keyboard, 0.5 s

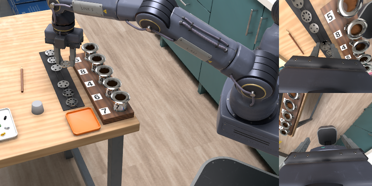R 126 675 1363, 0 100 0, 47 0 88, 110. L -191 880 1202, 0 100 0, 98 0 -20, 37. Camera 958, 4 64 77, 100 -6 0

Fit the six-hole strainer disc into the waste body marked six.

L> d87 r35 s43 x3
